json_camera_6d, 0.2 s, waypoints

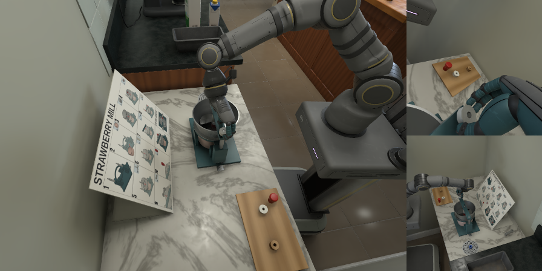R 63 -15 602, -3 60 80, 40 74 -54, 26, tips 13 20 105, 20 59 105, 5 58 105. Base. Camera 666, 3 -60 -80
{"arm": {"position": [0.063, -0.015, 0.602], "rotation": [0.917, -0.299, 0.263, 0.397, 0.741, -0.541], "gripper": 0.026, "thumb": [0.013, 0.020, 0.105], "index": [0.020, 0.059, 0.105], "middle": [0.005, 0.058, 0.105]}, "base": [0.000, 0.000, 0.000]}

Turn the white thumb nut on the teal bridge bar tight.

{"arm": {"position": [0.064, -0.016, 0.602], "rotation": [0.853, -0.404, 0.330, 0.521, 0.695, -0.495], "gripper": 0.020, "thumb": [0.013, 0.020, 0.104], "index": [0.020, 0.055, 0.105], "middle": [0.005, 0.053, 0.105]}, "base": [0.000, 0.000, 0.000]}
